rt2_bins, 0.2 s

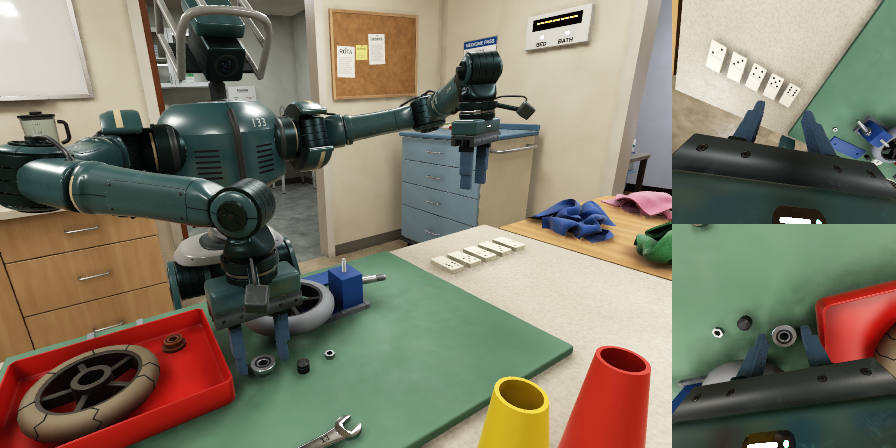R 548 -108 38, 0 0 -100, 0 -100 0, 46. L 458 386 195, 1 0 -100, 27 -96 0, 53. Base. Camera 970 -215 360, -83 46 -31, 49 87 -5

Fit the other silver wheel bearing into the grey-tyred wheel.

0 128 127 127 128 128 128 149 128 128 128 128 128 128 133 128 128 128
